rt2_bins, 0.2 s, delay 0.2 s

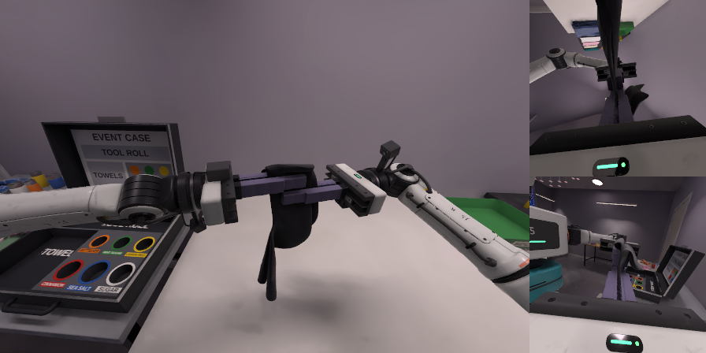R 441 35 1188, -42 91 0, 91 42 0, 4. L 449 18 1223, 42 -91 0, 91 42 -2, 5. Base. Head 12 30. Camera 159 19 1392, 85 18 -50, 21 -98 0

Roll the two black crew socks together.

0 128 128 128 128 128 128 255 128 128 128 128 129 127 176 128 128 128 128 128
